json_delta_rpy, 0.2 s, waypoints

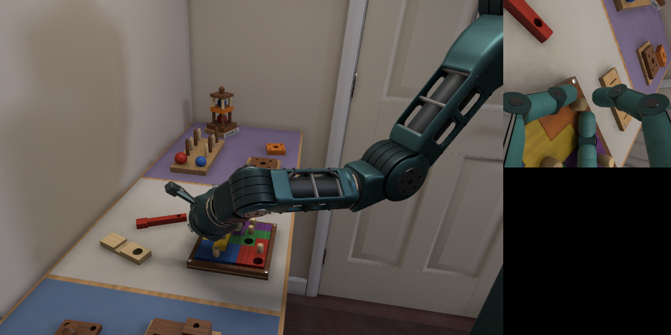R 357 409 45, 72 -41 -56, -19 -89 41, 21, tips 0 -21 152, 13 8 150, -18 10 152. Base. Camera -198 695 477, 74 -49 -45, -54 -84 4

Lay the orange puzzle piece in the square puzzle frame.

{"arm": {"position": {"x": -2.5, "y": 1.6, "z": 20.7}, "rotation": {"roll": 0.4, "pitch": 0.6, "yaw": -1.0}, "grip": 0.15, "thumb": {"thumb_x": 0.0, "thumb_y": 0.5, "thumb_z": 0.0}, "index": {"index_x": 1.0, "index_y": 1.0, "index_z": 1.0}, "middle": {"middle_x": -1.0, "middle_y": 1.0, "middle_z": 1.0}}}
